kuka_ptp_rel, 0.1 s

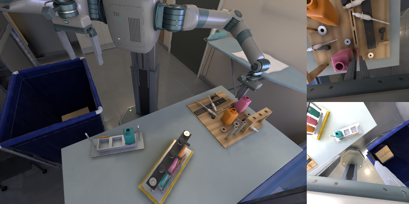R joints 106 25 -79 120 -68 98 -82, 439 -54 471, 0 0 -100, 0 -100 0, 128. L joints 99 135 -121 98 80 -66 -79, 26 758 94, 0 -1 -100, -71 -70 1, 10. Torso joints 860. Base. Camera 865 381 789, -64 -20 -74, -30 95 1

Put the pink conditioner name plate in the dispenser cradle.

L: PTP_REL {A1 0.00, A2 -0.04, A3 -0.20, A4 -0.09, A5 0.00, A6 0.22, A7 -0.01}
